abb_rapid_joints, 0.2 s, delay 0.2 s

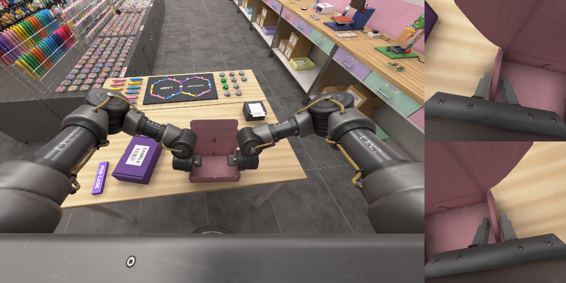R joints 77 15 -119 108 -62 -49 0, 488 -120 50, 47 1 -88, 2 -100 0, 26. L joints 79 9 -121 106 -65 -47 9, 483 102 50, 47 1 -88, 2 -100 0, 26. Torso joints 828. Base. Head 0 54. Camera 124 0 714, 59 0 -81, 0 -100 0
T_ROB_R: MoveAbsJ [77.5,14.5,-118.8,107.5,-62.3,-48.7,-0.4], vmax, fine, tool0;
T_ROB_R: g_MoveTo 26.1;
T_ROB_L: MoveAbsJ [78.5,9.1,-120.9,106.2,-65.4,-47.5,8.5], vmax, fine, tool0;
T_ROB_L: g_MoveTo 26.1;
Set_torso [827.9];
Set_base [0.0,0.0,0.0];
Set_head [0.1,54.0];

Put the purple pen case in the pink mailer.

T_ROB_R: MoveAbsJ [85.9,18.2,-117.8,119.7,-66.5,-47.4,5.2], vmax, fine, tool0;
T_ROB_L: MoveAbsJ [87.7,14.6,-121.2,120.0,-70.8,-43.6,16.8], vmax, fine, tool0;
Set_torso [826.7];
